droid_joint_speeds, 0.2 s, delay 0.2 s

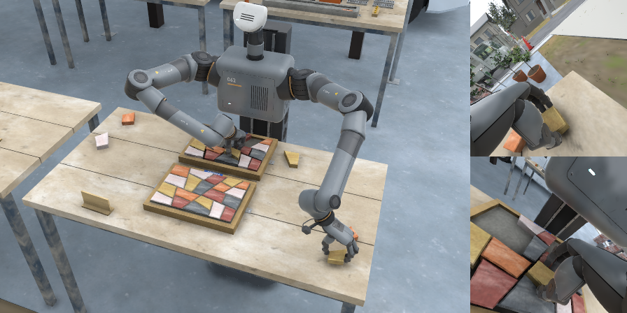R joints 87 51 -101 125 -58 61 83, 216 -27 29, 0 1 -100, -98 19 0, 38, tips 18 18 124, 26 73 125, 6 72 125, -14 43 56. L joints 92 71 -119 72 -100 72 -67, 586 476 4, 0 1 -100, 0 -100 -1, 49, tips 17 -12 124, 26 -78 125, 6 -78 124, -13 -41 59. Torso joints 609. Base. Camera 1603 502 1190, -73 -27 -63, -35 94 0

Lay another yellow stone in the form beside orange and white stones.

[0.03, 0.12, 0.04, 0.02, 0.05, 0.22, -0.23, 0.49, -0.001, -0.028, 0.001, 0.005, 0.029, 0.000, 0.000, 0.030, 0.000, -0.001, -0.005, 0.015, 0.51, 0.26, -0.16, 0.88, -0.06, 0.30, 0.34, 0.64, 0.000, 0.000, 0.000, 0.000, 0.000, 0.000, 0.000, 0.000, 0.000, -0.001, -0.004, -0.008, 0.000, 0.000, 0.000, 0.00]
